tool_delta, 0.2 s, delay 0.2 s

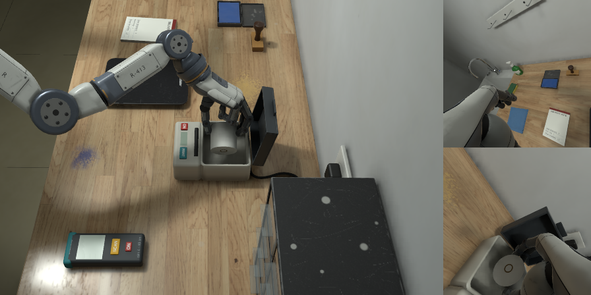R 31 810 695, 1 93 -36, 100 -1 1, 51, tips 15 13 124, 24 79 126, 6 78 125, -11 42 56, -22 42 51. L -243 502 1081, 0 100 0, -70 0 -72, 96, tips 15 12 123, 21 -106 124, 4 -106 125, -13 -107 122, -28 -104 102. Camera 1814, 2 78 62, 100 -3 0

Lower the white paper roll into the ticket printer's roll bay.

R509499523500500500485t503525496i499488499m500489498r500501500l501499500 L500500500
